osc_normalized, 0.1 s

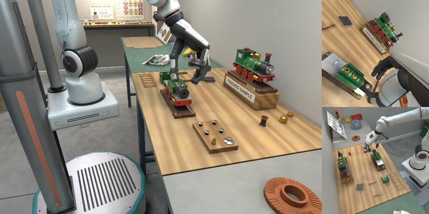R 387 -332 992, -23 -20 -95, 95 -25 -18, 52, tips 21 29 177, 34 103 178, 9 103 178, -14 57 94, -31 56 85. Base. Camera -11 -928 1260, 39 78 -48, 90 -44 1

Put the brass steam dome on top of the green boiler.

[0.120, -0.042, 0.009, 0.007, -0.019, -0.025, 0.23, 0.000, 0.000, 0.000, 0.000, 0.000, 0.000, 0.000, 0.000, 0.000, 0.000, 0.000, 0.000, 0.000, 0.000, 0.000, 0.000, 0.000, 0.000]
